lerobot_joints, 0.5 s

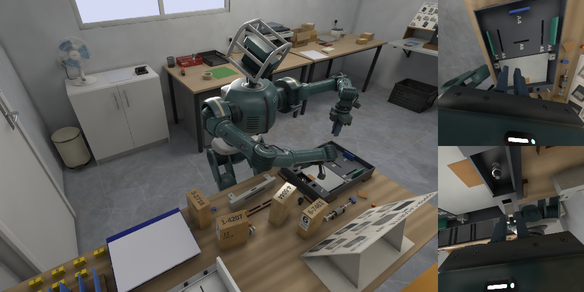R joints 86 -5 -100 75 -52 89 -104, 295 102 877, -64 -1 -77, 1 -100 1, 19. L joints 103 83 -85 133 104 -103 -61, 303 317 991, 0 1 -100, 92 -39 0, 13. Torso joints 340. Base. Camera 874 -662 1673, -69 39 -61, 50 86 -2
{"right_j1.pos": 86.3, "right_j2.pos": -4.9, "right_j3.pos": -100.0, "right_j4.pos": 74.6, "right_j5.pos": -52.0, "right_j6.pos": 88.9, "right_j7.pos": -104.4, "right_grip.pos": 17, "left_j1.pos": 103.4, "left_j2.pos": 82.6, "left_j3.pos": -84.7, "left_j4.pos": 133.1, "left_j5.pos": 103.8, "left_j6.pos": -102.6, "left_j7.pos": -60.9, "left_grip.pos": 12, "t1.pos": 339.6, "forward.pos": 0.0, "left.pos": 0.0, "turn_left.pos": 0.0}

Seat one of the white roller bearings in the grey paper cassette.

{"right_j1.pos": 85.8, "right_j2.pos": -5.3, "right_j3.pos": -100.3, "right_j4.pos": 73.9, "right_j5.pos": -52.4, "right_j6.pos": 88.7, "right_j7.pos": -104.8, "right_grip.pos": 0, "left_j1.pos": 103.4, "left_j2.pos": 82.6, "left_j3.pos": -84.7, "left_j4.pos": 133.1, "left_j5.pos": 103.8, "left_j6.pos": -102.6, "left_j7.pos": -60.9, "left_grip.pos": 12, "t1.pos": 339.6, "forward.pos": 0.0, "left.pos": -0.1, "turn_left.pos": 0.0}
